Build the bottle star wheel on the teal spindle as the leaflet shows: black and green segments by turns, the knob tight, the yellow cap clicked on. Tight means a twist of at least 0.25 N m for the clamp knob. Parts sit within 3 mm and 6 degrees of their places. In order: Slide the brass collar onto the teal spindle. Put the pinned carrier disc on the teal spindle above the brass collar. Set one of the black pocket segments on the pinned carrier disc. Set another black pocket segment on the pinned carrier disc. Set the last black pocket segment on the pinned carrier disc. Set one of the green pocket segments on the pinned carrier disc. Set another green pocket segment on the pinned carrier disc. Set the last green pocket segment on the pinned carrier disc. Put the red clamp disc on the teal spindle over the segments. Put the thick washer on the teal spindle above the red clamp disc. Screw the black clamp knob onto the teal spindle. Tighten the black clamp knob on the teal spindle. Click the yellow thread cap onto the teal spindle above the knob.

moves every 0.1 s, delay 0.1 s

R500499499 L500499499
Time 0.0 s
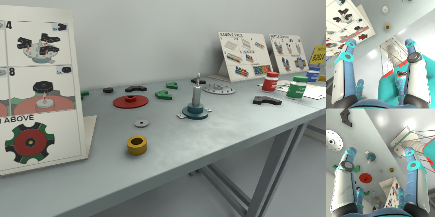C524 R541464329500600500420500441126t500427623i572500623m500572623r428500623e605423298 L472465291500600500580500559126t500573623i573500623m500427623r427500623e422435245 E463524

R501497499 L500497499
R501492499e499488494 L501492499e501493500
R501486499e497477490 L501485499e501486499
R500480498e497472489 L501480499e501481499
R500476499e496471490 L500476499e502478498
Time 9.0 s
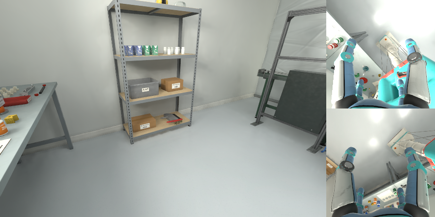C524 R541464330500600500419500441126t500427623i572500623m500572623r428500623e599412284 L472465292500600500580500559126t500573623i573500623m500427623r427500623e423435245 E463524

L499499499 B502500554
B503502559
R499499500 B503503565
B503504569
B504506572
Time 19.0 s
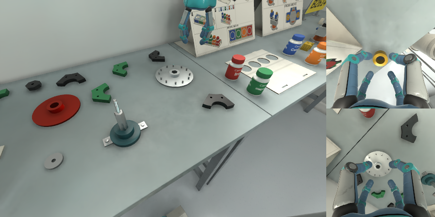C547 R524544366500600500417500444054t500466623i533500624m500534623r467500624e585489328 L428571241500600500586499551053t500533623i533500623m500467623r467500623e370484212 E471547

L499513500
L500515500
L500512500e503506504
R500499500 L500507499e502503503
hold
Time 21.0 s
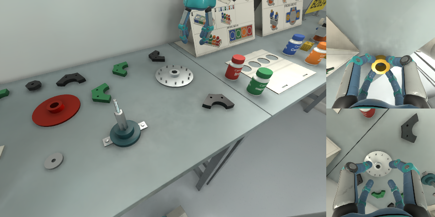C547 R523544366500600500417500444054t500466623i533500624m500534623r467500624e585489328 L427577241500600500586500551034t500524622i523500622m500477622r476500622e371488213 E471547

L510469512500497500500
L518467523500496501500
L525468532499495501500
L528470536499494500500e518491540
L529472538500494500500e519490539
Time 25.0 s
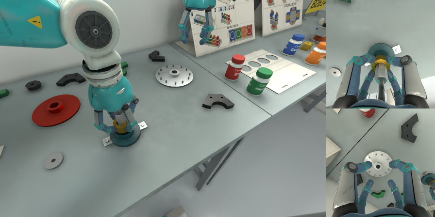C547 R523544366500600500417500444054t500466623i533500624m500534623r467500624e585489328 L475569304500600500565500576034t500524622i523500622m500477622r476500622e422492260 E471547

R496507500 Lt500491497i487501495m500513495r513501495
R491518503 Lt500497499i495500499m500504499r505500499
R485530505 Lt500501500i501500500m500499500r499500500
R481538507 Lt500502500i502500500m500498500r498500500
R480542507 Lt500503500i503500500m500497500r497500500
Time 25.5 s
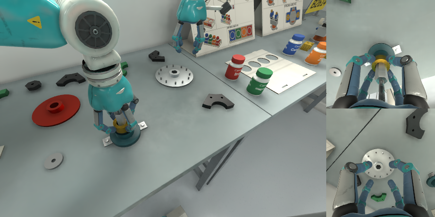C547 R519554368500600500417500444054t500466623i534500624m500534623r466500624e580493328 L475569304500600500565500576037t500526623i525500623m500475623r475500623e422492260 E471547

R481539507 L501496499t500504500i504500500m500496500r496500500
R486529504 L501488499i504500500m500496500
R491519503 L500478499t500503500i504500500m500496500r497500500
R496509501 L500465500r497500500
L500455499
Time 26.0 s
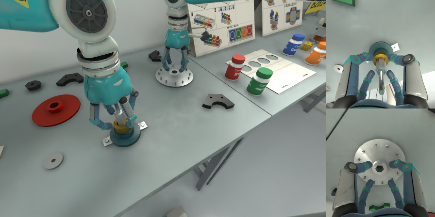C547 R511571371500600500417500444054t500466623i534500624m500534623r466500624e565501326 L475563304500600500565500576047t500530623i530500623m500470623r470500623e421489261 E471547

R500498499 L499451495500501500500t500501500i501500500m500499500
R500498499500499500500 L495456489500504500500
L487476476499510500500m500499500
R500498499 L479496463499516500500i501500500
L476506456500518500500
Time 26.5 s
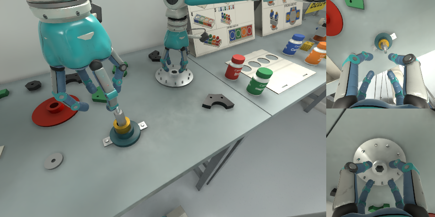C547 R511571371500600500417500444054t500466623i534500624m500534623r466500624e564501326 L470544297500600500572500569049t500531623i531500623m500469623r469500623e411476260 E471547

L476507456500518500500
L476508456499518500500
L476507456499518500500
L477507458500518500500
L479506462500516501500
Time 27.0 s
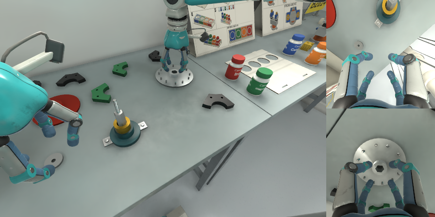C547 R511571371500600500417500444054t500466623i534500624m500534623r466500624e565501326 L457549273500600500592500540050t500531623i532500623m500468623r469500623e393476249 E471547

L484504471499512501500
L490502480499508500500
L495501490500504500500
hold
hold
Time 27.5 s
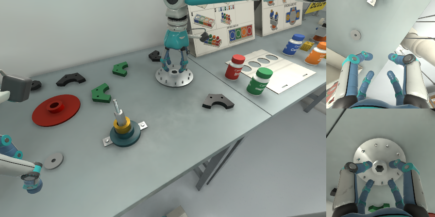C547 R511571371500600500417500444054t500466623i534500624m500534623r466500624e565501326 L450551262500600500597500524050t500531623i532500623m500468623r469500623e384476241 E471547

hold
R501506500
R501513501
R501516501
R501514501
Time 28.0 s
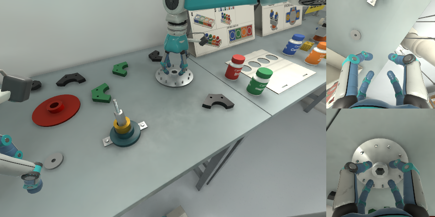C547 R511575372500600500417500444054t500466623i534500624m500534623r466500624e563502325 L450551262500600500597500524050t500531623i532500623m500468623r469500623e384476241 E471547

R501508499
hold
hold
Rt500504500i495500500m500495500r505500500
Rt500511500i489500500m500488500r511500500
Rt500505499i491500498m500492498r509500498
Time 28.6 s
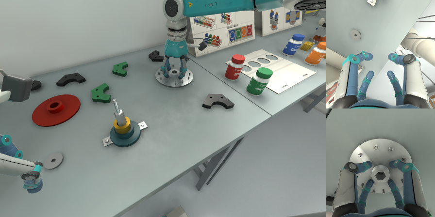C547 R511579372500600500417500444053t500467623i533500624m500533623r467500624e561504325 L450551262500600500597500524050t500531623i532500623m500468623r469500623e384476241 E471547

Rt500502500i497500499m500497499r503500499
Rt500501500i497500499m500498499r503500499
Rt500510497i487500495m500487496r514500495
Rt500517493i476500489m500477490r524500489
Rt500519491i472500485m500473486r529500485
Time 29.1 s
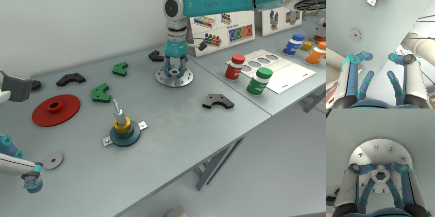C547 R511579372500600500417500444035t500476622i524500622m500524622r475500623e561504325 L450551262500600500597500524050t500531623i532500623m500468623r469500623e384476241 E471547

Rt500516492
Ri474500486m500475487r526500486
Rt500515493i475500487m500476488r525500487
Rt500514493i476500488m500477488
Rr524500487
R500496499t500514494i477500489m500478489r524500488
R500488499
R499477498
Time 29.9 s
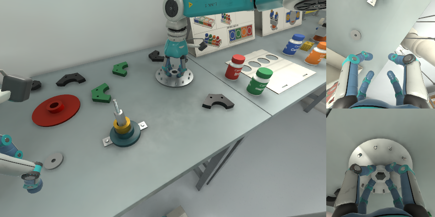C547 R511579371500600500417500444031t500478622i523500622m500522622r477500622e562504325 L450551262500600500597500524050t500531623i532500623m500468623r469500623e384476241 E471547

R494468488500496501500
R487464475500491500500t500513494i478500489m500479490r523500489
R482466465500488500500r522500489
R479469460500486500500t500512495i479500490m500480491r521500490
R478471458500486500500
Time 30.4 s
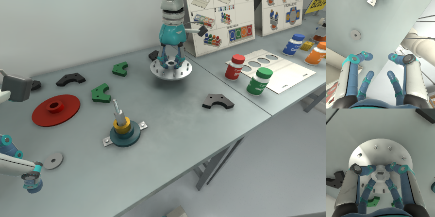C547 R506564362500600500424500434031t500478622i523500622m500522622r477500622e568499327 L450551262500600500597500524050t500531623i532500623m500468623r469500623e384476241 E471547

R478471458500486500500
R478471457500485500500
R477473457500485500500t500511494i480500490m500481491
R477477456499485500500
R476481454499485500500t500511495i481500491r520500491
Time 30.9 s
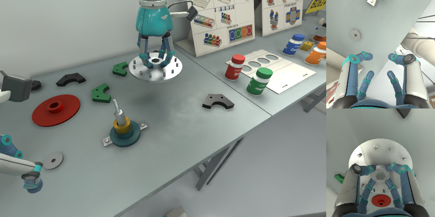C547 R493549339500600501445501416031t500478622i523500622m500522622r477500622e565496328 L450551262500600500597500524050t500531623i532500623m500468623r469500623e384476241 E471547

R475485453500485500500t500512495i479500490m500480490r521500490
R475490453500485500500t500513494i477500489m500478489r523500489
R476494454500486500500r523500488
R478497458500487500500
R483498467500490500500i478500489m500479489
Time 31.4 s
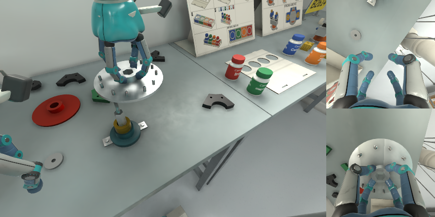C547 R480544314500600500471500404031t500478622i523500622m500522622r477500622e550496327 L450551262500600500597500524050t500531623i532500623m500468623r469500623e384476241 E471547

R489498478499494501500
R495497489499497501500
R500497496500499500500
R501498499
hold
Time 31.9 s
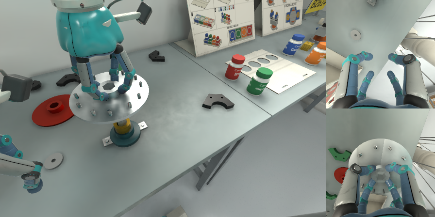C547 R475543304500600500482500402031t500478622i523500622m500522622r477500622e543497324 L450551262500600500597500524050t500531623i532500623m500468623r469500623e384476241 E471547

hold
hold
R501504499
R501511499
R501516499
R501517499
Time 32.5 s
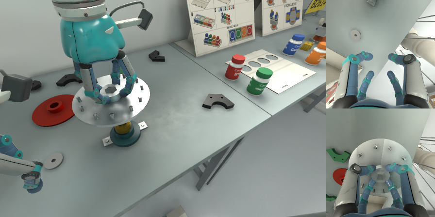C547 R475546304500600500482500402031t500478622i523500622m500522622r477500622e544498324 L450551262500600500597500524050t500531623i532500623m500468623r469500623e384476241 E471547

R501515499e502512495
R500510499e502509496
R501505500
hold
hold
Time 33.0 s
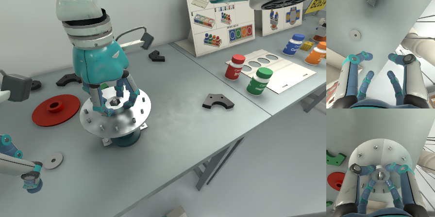C547 R475554304500600500481500402031t500478622i523500622m500522622r477500622e545503322 L450551262500600500597500524050t500531623i532500623m500468623r469500623e384476241 E471547

hold
R500501499
R501505499
R501506499
R500505499
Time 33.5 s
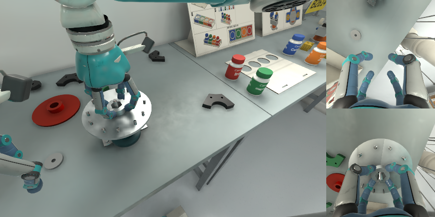C547 R475556304500600500481500402031t500478622i523500622m500522622r477500622e545504322 L450551262500600500597500524050t500531623i532500623m500468623r469500623e384476241 E471547

R500507499
R501511499
R501513499
R500514499
R500511499
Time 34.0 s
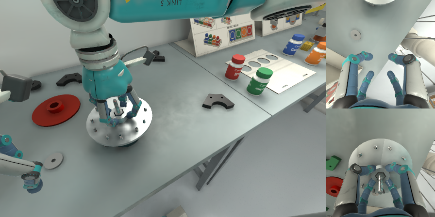C547 R475563304500600500481500402031t500478622i523500622m500522622r477500622e545506320 L450551262500600500597500524050t500531623i532500623m500468623r469500623e384476241 E471547

R501507499
hold
hold
hold
R500499500t500506497i488500495m500489495r512500495
Rt500501500i499500500m500499500r501500500
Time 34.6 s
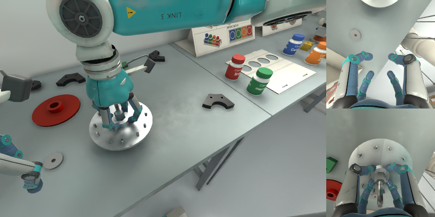C547 R475566304500600500481500402031t500478622i523500622m500522622r477500622e545508319 L450551262500600500597500524050t500531623i532500623m500468623r469500623e384476241 E471547

Rt500498500i501500500m500501500r499500500
Rt500497500i502500500m500502500r498500500
Rt500496500i503500500m500503500r497500500
R501499499t500495500i506500500m500506500r494500500
Rt500495500i506500500m500506500
Rt500496500
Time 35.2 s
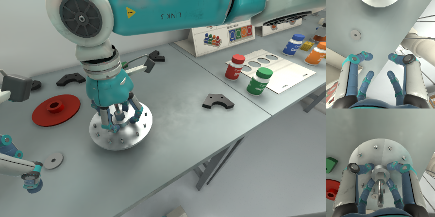C547 R475566304500600500481500402043t500472622i528500623m500528622r471500623e545508319 L450551262500600500597500524050t500531623i532500623m500468623r469500623e384476241 E471547

Rt500498501m500503501
Rt500499501
hold
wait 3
R500493499
R500483499
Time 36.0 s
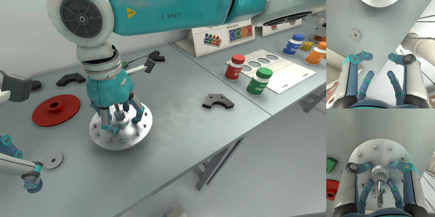C547 R475566304500600500481500402050t500469623i532500623m500532623r469500623e545508319 L450551262500600500597500524050t500531623i532500623m500468623r469500623e384476241 E471547

R500470500
R501458499
R507455502
R519463508
R531475514
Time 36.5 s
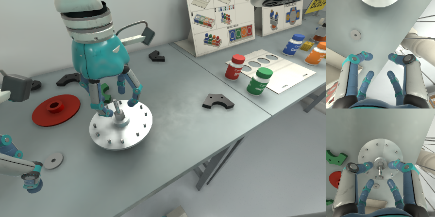C547 R476550305500600500481500402050t500469623i532500623m500532623r469500623e546501323 L450551262500600500597500524050t500531623i532500623m500468623r469500623e384476241 E471547

R539487518
R537495517
R528497512
R516498506
R506498502
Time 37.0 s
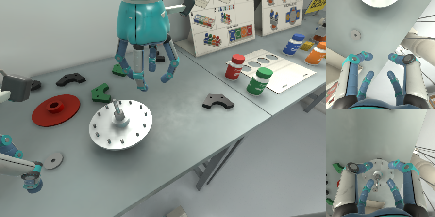C547 R493543313500600500482500402050t500469623i532500623m500532623r469500623e563497328 L450551262500600500597500524050t500531623i532500623m500468623r469500623e384476241 E471547

hold
R500499500
hold
Rt500498501i503500501m500502501r496500501
Rt500488503i516500503m500512503r484500503
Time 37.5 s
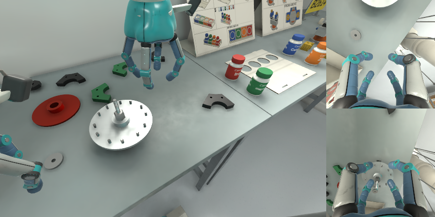C547 R495543314500600500481500402050t500469623i532500623m500532623r469500623e565496328 L450551262500600500597500524050t500531623i532500623m500468623r469500623e384476241 E471547

Rt500474503i539500500m500526503r461500500
Rt500468501i550500492m500534500r450500492
Rt500473498i544500486m500530497r457500487
Rt500483497m500518496r470500485
Rt500491497r485500490
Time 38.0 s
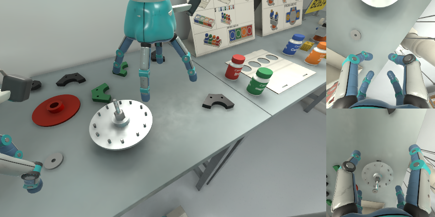C547 R495543314500600500481500402122t500433625i584500617m500568625r416500618e565496328 L450551262500600500597500524050t500531623i532500623m500468623r469500623e384476241 E471547

Ri508500494r491500493
Rt500499499
R504501501t500508500i505500496m500492500
R511505504501499500500t500513500m500488500
R520511509501497500500t500512500m500489500
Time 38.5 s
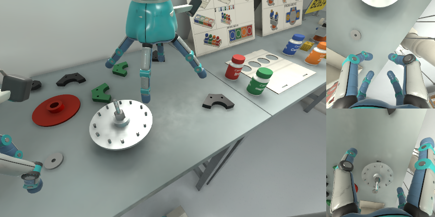C547 R496543314500600500482500402122t500432624i595500609m500568624r404500608e566496328 L450551262500600500597500524050t500531623i532500623m500468623r469500623e384476241 E471547

R529517513501495500500t500508499m500490499
R535521516501494500500t500506500m500490500
R538523517501493500500t500505500m500489500
R539523517501493500500t500505500m500488500
R539523517501493500500t500506500m500489500
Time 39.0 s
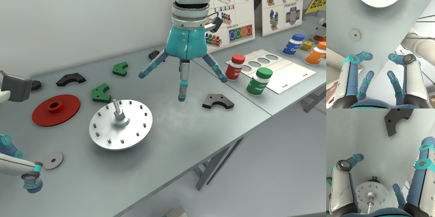C547 R511553321500600502491502400095t500445623i596500608m500553623r403500608e583497326 L450551262500600500597500524050t500531623i532500623m500468623r469500623e384476241 E471547

R538524518502493500500t500507500m500489500
R538524518502493500500t500508500m500488500
R537522517501494500500t500508500m500489500
R536521516501494500500t500508500m500495500
R529517513501495500500t500511500m500496500
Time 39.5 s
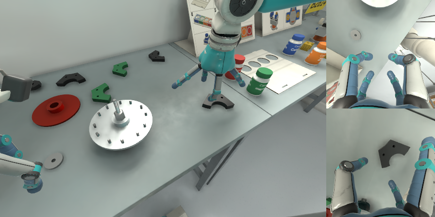C547 R532567331499600504504504400068t500455623i596500608m500536624r403500608e601495320 L450551262500600500597500524050t500531623i532500623m500468623r469500623e384476241 E471547

R520512509501497500500t500503500m500497499
R512506505501498499500t500505499i498500502m500488497r501500501
Rt500504500i501500500m500499500r501500500
R501499500t500506499i499500501m500494499
Rt500512497i497500502m500488496r502500502
